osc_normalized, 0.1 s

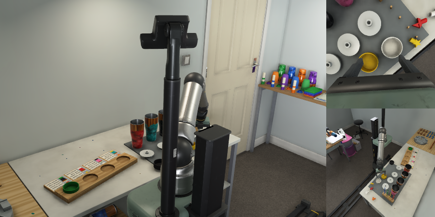R 430 -548 97, 21 -17 -96, -62 -78 0, 98. Base. Camera -763 798 986, 70 -61 -38, -65 -76 2

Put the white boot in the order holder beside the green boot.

[-0.005, -0.081, -0.020, 0.003, 0.000, -0.007, -0.79, 0.000, 0.000, 0.000]
